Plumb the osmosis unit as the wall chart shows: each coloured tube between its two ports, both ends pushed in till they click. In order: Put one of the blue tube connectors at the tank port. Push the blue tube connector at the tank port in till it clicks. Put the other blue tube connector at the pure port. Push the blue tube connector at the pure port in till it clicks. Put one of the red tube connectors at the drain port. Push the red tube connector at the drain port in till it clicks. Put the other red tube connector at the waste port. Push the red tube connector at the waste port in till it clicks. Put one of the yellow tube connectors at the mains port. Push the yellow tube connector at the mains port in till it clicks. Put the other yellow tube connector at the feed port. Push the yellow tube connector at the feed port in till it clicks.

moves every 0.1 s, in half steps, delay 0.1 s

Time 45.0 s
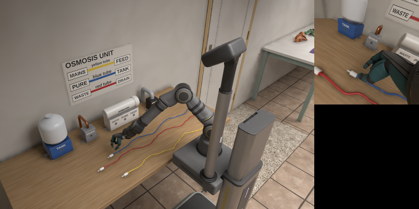C534 R445757510469590469429500571010t513523604i514554604m506537562e539665515

R493508495t500499500i499501500
R487518489t500503500i500497500m500500499
R480530484500502500500t500500501i500500501m499500500
R480540482t500503500i500497500m500500499
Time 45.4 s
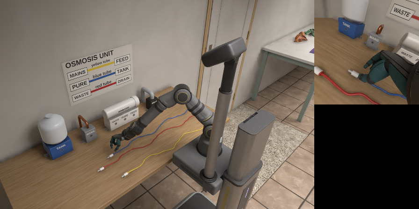C534 R443759509469590469430500571010t513523604i513554605m506537562e538666515

R485544485t500499501i500503501m500500501
R489542491t500499500i500502500
R495534494
R498526498
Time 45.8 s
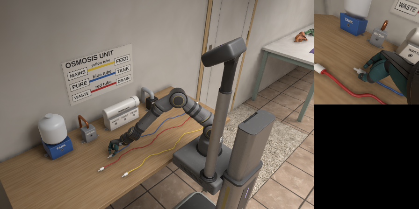C534 R441766507469590470430500571011t513523604i513556606m505537562e533672514

R500516500
R500506502
hold
Rt500502500i500497500
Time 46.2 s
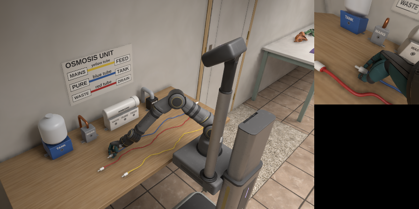C534 R441769506469590470430500571012t513522604i513557605m505537563e531674514

Rt500505500i500495500
hold
Ri500494500
Rt499504500i500494500
Rt499504500i500493499
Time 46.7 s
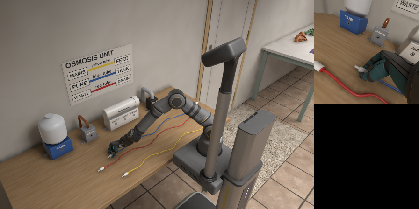C534 R440769507469590470430499572006t513526604i513553606m505537563e531674515

Rt499500500i500495499
Rt500504499i501493498m500500499
Rt501508497i502489496m500500497
Rt501509497i502489496
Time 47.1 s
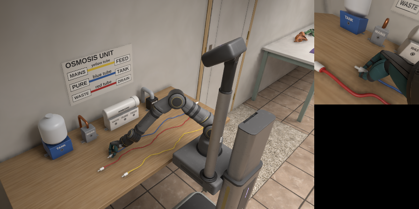C534 R440769507469590470430499572004t513527605i513551606m505537562e531674515

Rt501510497i502488496m500500497
Ri502489497m500500497
hold
hold
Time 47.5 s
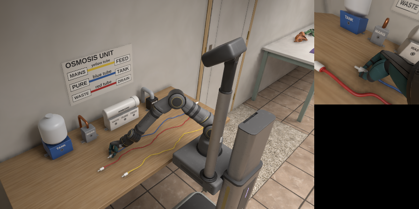C534 R440769507469590470430500572003t513527604i514550606m506537558e531674515

R502502500498500500500m500500497
hold
hold
Rm500500498
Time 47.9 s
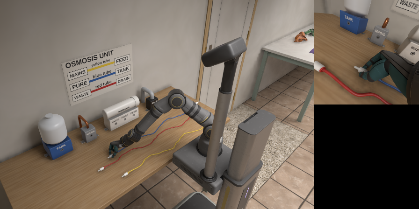C534 R441769507468590469430500572004t513527604i514549606m506537555e531674515

R502500500500502500500t501513496i501487495
R504486504500508498500t502521492i503480491
R509468511498516498500t503526489i504475488m500501499
R514456523496528498500t502523491i504478490m500501499
R521456532494538499500t502516495i503486495
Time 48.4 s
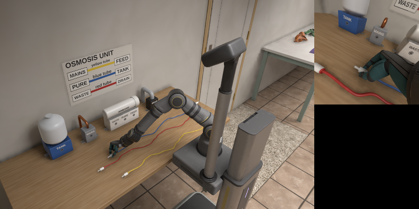C534 R441767507468590470433501574003t513527604i513549606m506537554e532673514

R524464540494544499500t501512496i501488496m500500499
R526470544494546499500i501488496
R528476545494548499500
R529478547494548499500
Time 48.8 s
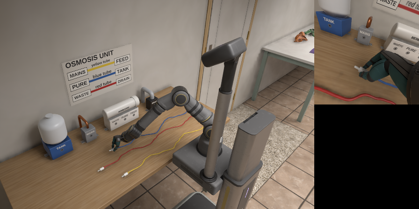C534 R444760513462589475452504588004t513528604i513550606m506538553e536668513

R529482547494548497500
R529482549494548497500i502487495
R529486549494548499500t502512496
R529488551494548499500
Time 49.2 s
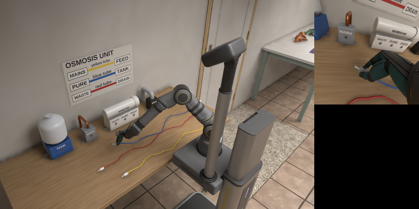C534 R449757521457589484479508597003t513528604i513550606m506538553e538666514

R529490549494548499500
R529490549492548497500
R529492549494548499500
R529494551494548499500
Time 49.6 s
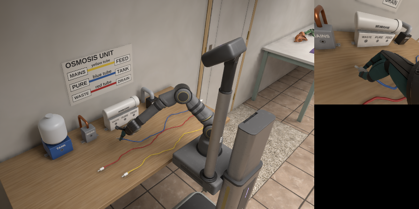C534 R453755530454589493507512599004t514527604i513549606m506538553e539666515

R529496551494546499500
R529496551494546497500
R529498551494548497500
R529498551494548499500
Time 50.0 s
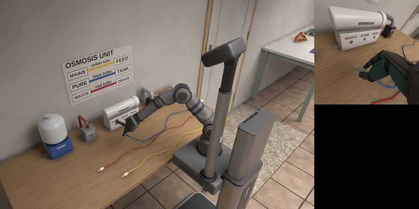C534 R458755538454589502534516593004t514527604i513549606m506538553e538667517

R529498551492548499500
R529500551492546499500
R529504549494546497500
R524508544496542498500
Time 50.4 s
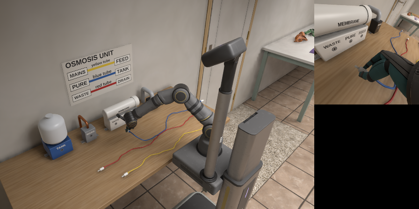C534 R463754547457590511559519579004t514527604i513549606m506538553e537669520

R517508531496530498500
hold
R505500506
hold
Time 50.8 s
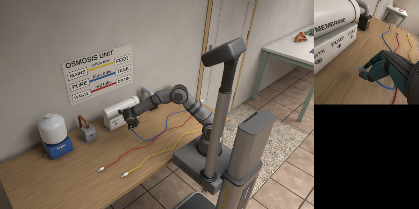C534 R466756553461591516573520565004t514527604i513549606m506538553e535671522

hold
B500502500
B500509500
B500519500
B500530501
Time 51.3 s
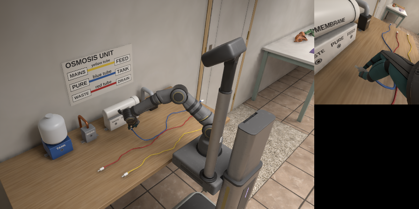C534 R466756553461591516573520565004t514527604i513549606m506538553e535671521

B499540501
B499548501
B499556500
B499562501
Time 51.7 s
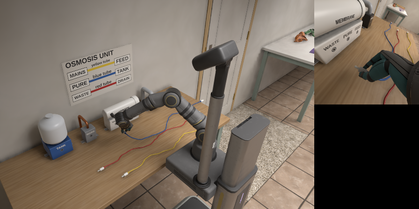C534 R454756542461591516573520565004t514527604i513549606m506538553e523671511

B499568501
R500498500500502500500 B499571501
Rt504515495i503485494 B499573501
Rt508516495i503480492 B499573501
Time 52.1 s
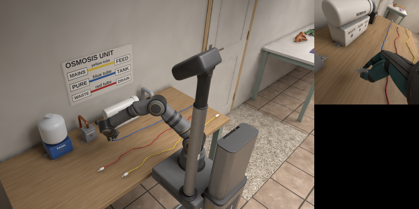C534 R435756524461591516573520565003t508529603i513551606m506538553e504671493

Rt503511496i503485493 B499573501
Rt502513494i503485492 B499570501
R502500502t500497502i500502502m500499510 B499565501
Rt501498502 B499559501
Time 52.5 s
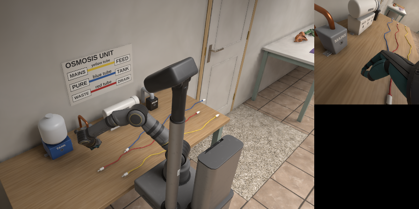C534 R412756503461591516573520565000t512535602i514542603m506538553e482671473

Rt501499503i500501502 B499552501
Rt501502501i500498500 B499544501
Rt500504501 B500498500
Rt501508497i501492497m500500499
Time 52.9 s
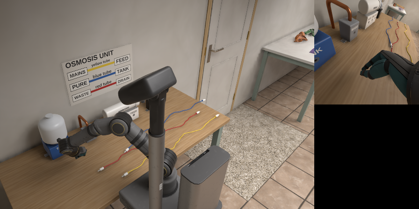C534 R396756488461591516573520565000t512533605i514544606m506537562e466671458

Rt502516493i503484493m500500497
Rt504524488i505476488
Rm500500497
Rt504521489i505478488m500500497
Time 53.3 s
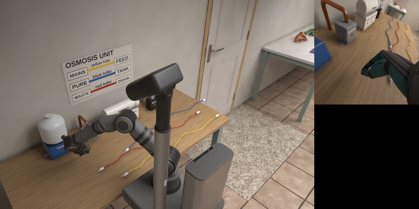C534 R400755492461591516573520565000t511536604i514542605m506537560e469671462

Ri505480489
Rt506519489m500500497
Rt507515492i504487492
Rt505510495i503493495m500500498
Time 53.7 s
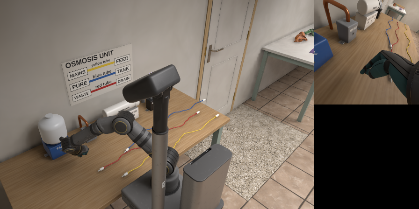C534 R400756492461591516573520565000t508544600i516531600m506537557e469671461

Rm500500498
Ri503494495m500500498
Rt505510496m500500498
Rt505509496i504495495m500500498
Rt505509497
Rt504509497
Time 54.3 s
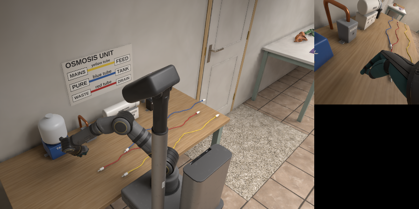C534 R400756492461591516573520565000t508545599i517530598m506538554e469671461

R504488498500496500500t504503500i502500498
R509474493500492500500t503489505i501515504m500498503
R511464489502480502500t501476506i500529506m500497505
R513464489504468502500t500473506i500530506m500499505
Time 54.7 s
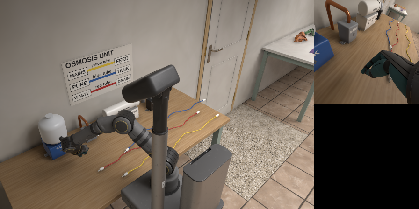C534 R400753491460591515571520567000t507543601i516534597m506537555e470670461

R513468487506460501500m500500505
R513472487506456501500t502489501m500501504
R512474483506454501500i499502501
R510476481504454502500t503500499
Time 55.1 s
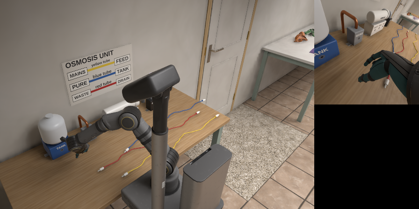C534 R402748488457590509554518582019t509518607i517561603m506536561e477663459

R510480477504454502500t502501499i498499501
R508482475504454502500t502501499i498499501
R505486473506454501500t501501499i498499501
R503490472506454503500i499499500
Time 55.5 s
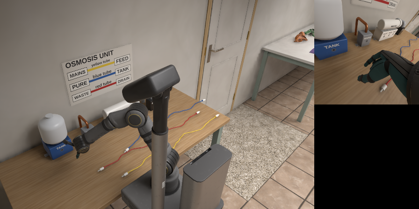C534 R403745484455589499529516594017t511519606i514561605m506536562e484658457

R501496472506454503500i499499500
R499500470504452502500t501501499i499498500
R497502470504454502500
R493504471504454502500
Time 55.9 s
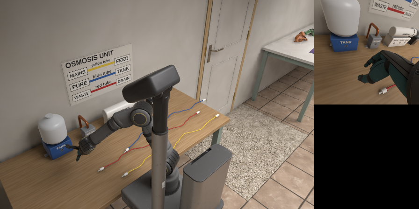C534 R403744478455589490502512599016t512520605i513559605m506536562e490655455

R493508473504454504500
R492512475504454504500
R492514477506454503500
R492516477506454501500
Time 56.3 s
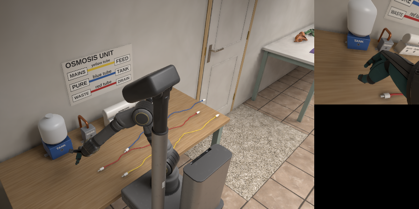C534 R402746473458588480475509596015t512520604i513559605m506536562e492654455

R490518477506454501500
R490520477504454502500
R490522479504454502500
R490522481504452502500
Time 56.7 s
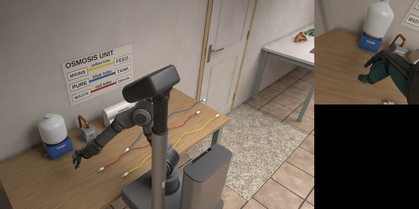C534 R400749468463589473449505586015t512520604i513559605m506536562e491654456

R492526485504452502500
R493528487504452502500
R493528491504454504500
R493528493506454503500
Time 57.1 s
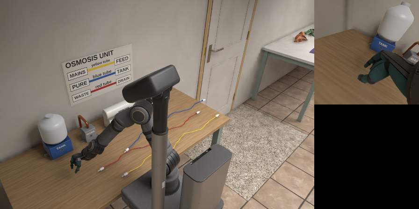C534 R399754465472590466428503569015t512520604i513559605m506536562e489656461

R494520497504464504500
hold
hold
hold
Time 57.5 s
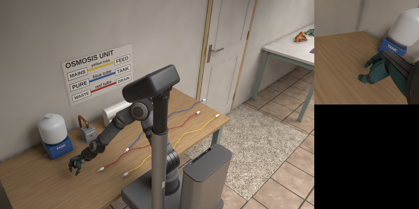C534 R399757464477590464416500554015t512520604i513559605m506536562e489661472

hold
B500498500
B500493500
B500483500
B500472500
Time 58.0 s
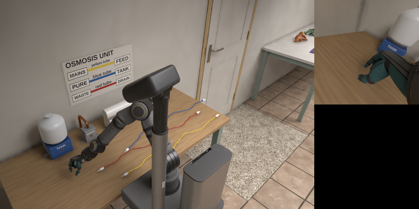C534 R399757465477590464416500554015t512520604i513559605m506536562e490661473

R504498504 B500461499
B501452499
B501444499
B501438500
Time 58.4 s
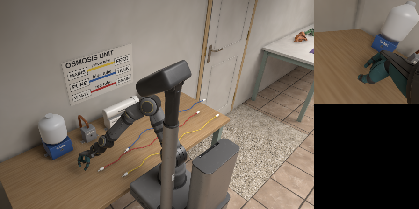C534 R410757475477590464416500554015t512520604i513559605m506536562e500661483

B500433500
B500429499
B500427499
B501427499
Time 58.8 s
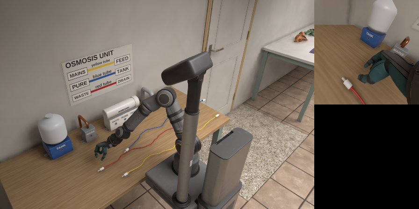C534 R430757493477590464416500554015t512520604i513559605m506536562e520661501

B501430499
B500434499
B500439499
B500446500
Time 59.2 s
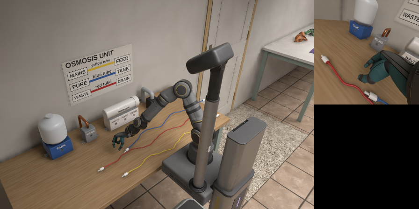C534 R451757513476590463416500555015t512520604i513559605m506536562e541661521

B501455500
B501465500
B500475499
B500486500
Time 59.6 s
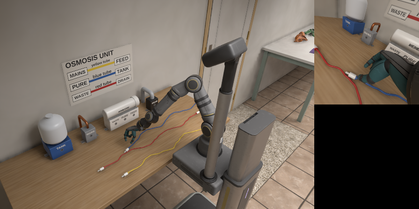C534 R466757526476590463416500555015t512520604i513559605m506536562e556661533

hold
hold
hold
hold
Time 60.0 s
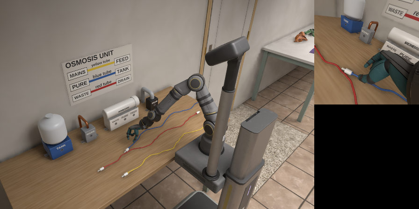C534 R468757528476590464416500555015t512520604i513559605m506536562e558661536

hold
hold
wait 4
R493506489i500501500
R486516475500498500500t501505499i501496499
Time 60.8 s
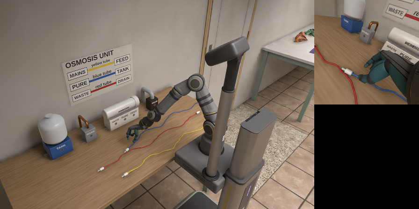C534 R468757528476590464416500555015t512520604i513559605m506536562e558661536

R476526462500496500500t500502500i500499500
R476536458i500499500
R478540464t500505499i500496499m500500499
R483544473500498502500t500499500i500501500m500500501
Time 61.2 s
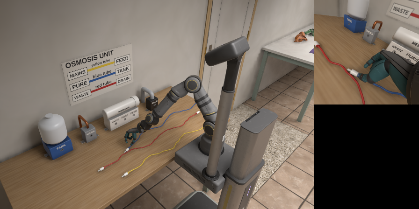C534 R465761522477590463415500553012t513522604i513557605m506536562e553664535

R491540485t500503500i500498500m499500500
R495532492t500497501i499502501m500500501
R500518498t500501500i500499500
Rt500498500i500500501
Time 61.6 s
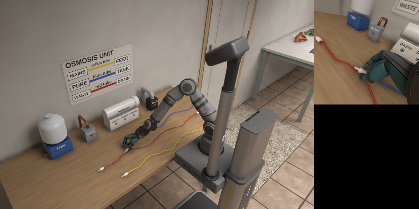C534 R462768519477590463415500552010t513524604i513556605m505536562e548669538

Rt500501500i500499500
R500506500t500502501i500497501
Ri500495500
Rt500502501i500495500
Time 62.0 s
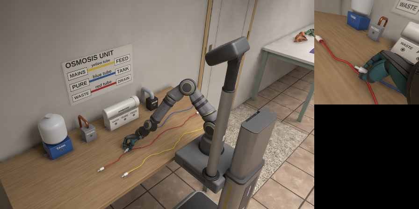C534 R463768519477590463415499552008t513525604i513555606m506536562e548669538

Rt499498500i500493500
hold
Rt499502499i500497499
Rt500508499i501494498m500500499
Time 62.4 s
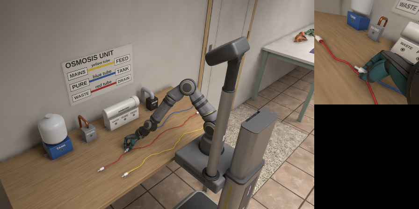C534 R463768519477590463415499552006t513524604i513550606m506536562e548669538

Rt500512498i501491496m500500497
hold
Rt500511497m500500497
Ri501492497m500500497
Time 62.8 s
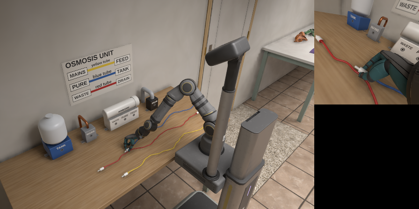C534 R463768519477590463415500552004t513526605i513549605m506536560e548669538

hold
Rm500500497
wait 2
R500492504498508498500t501517494i503485494m500500498
R501478506498518498500t502525490i504478489
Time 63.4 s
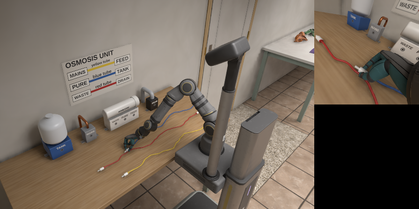C534 R463768519477590463415500552004t513526604i513549605m506536556e548669538

R501468512496530498500t502526490i504477489m500500498
R506464516496540498500m500501498
R508466521494544499500t503524490
R508470525496546498500i503476488
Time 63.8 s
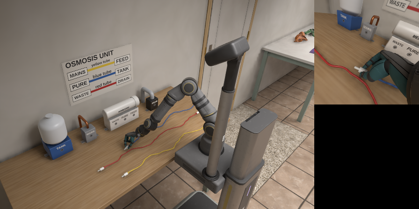C534 R463764521472589465426502567002t512529604i515549605m506537554e549665532

R509474527496546498500
R507478529496546498500
R507480531494546499500
R509484533494546497500
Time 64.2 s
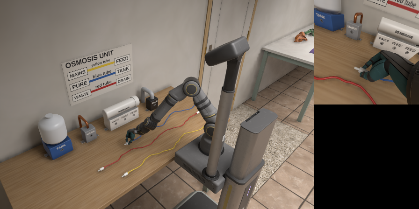C534 R464759525464589471446505584002t511529604i515549605m506537553e551661524

R509486535494546497500
R509488535496546496500
R509488535496546498500
R509490533496546496500
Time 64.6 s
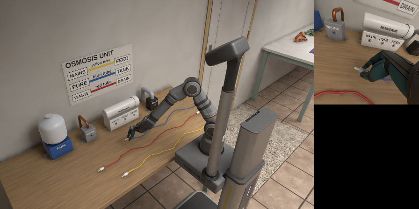C534 R465757531458588479471509595002t511529604i515549605m506537553e551660522

R509490535494546499500
R509492535494546497500
R508492537494546499500
R509494535496546496500
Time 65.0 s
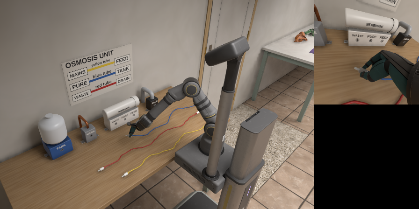C534 R466755537455588488498512599002t511529604i515549605m506537553e550661522

R507494535496546496500
R509494535496546496500
R508496537494546499500
R508498537494546499500
